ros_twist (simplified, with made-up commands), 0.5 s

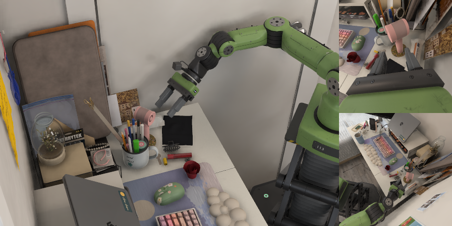R 185 -541 115, 78 -34 -53, -40 -92 1, 50. Camera 1409 45 1467, -64 -30 -71, -42 91 0

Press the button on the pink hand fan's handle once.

twist: {linear: {x: -0.021, y: 0.028, z: 0.033}, angular: {x: 0.03, y: 0.04, z: 0.01}}
gripper: {position: 0.050}
